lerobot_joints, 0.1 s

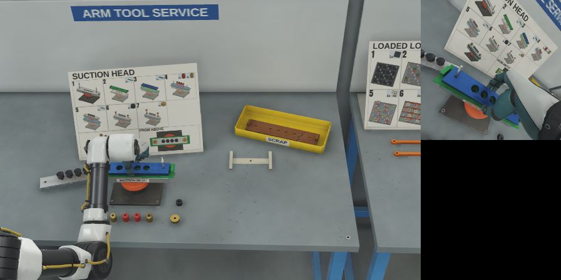R joints 28 18 92 19 -82 2, 570 -340 109, 1 2 -100, 100 -1 1, 38, tips 16 19 124, 24 73 125, 7 73 125, -11 43 56, -22 42 51. Torso joints 404. Base. Camera -596 -686 1379, 71 6 -70, 4 -100 -5
{"j1.pos": 27.8, "j2.pos": 18.5, "j3.pos": 92.4, "j4.pos": 18.6, "j5.pos": -81.9, "j6.pos": 1.6, "grip.pos": 40, "thumb_x.pos": 15.6, "thumb_y.pos": 19.5, "thumb_z.pos": 124.2, "index_x.pos": 23.9, "index_y.pos": 72.6, "index_z.pos": 125.4, "middle_x.pos": 6.5, "middle_y.pos": 72.6, "middle_z.pos": 125.0, "ring_x.pos": -10.5, "ring_y.pos": 43.0, "ring_z.pos": 56.0, "little_x.pos": -22.2, "little_y.pos": 42.1, "little_z.pos": 50.8, "t1.pos": 403.9, "forward.pos": 0.0, "left.pos": 0.0, "turn_left.pos": 0.0}

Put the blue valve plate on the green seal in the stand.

{"j1.pos": 27.8, "j2.pos": 18.5, "j3.pos": 92.3, "j4.pos": 18.7, "j5.pos": -81.7, "j6.pos": 1.6, "grip.pos": 26, "thumb_x.pos": 16.6, "thumb_y.pos": 19.5, "thumb_z.pos": 124.2, "index_x.pos": 23.9, "index_y.pos": 71.6, "index_z.pos": 125.5, "middle_x.pos": 6.5, "middle_y.pos": 71.6, "middle_z.pos": 125.0, "ring_x.pos": -10.3, "ring_y.pos": 42.9, "ring_z.pos": 55.9, "little_x.pos": -21.6, "little_y.pos": 41.7, "little_z.pos": 51.2, "t1.pos": 404.0, "forward.pos": 0.0, "left.pos": -0.1, "turn_left.pos": 0.0}
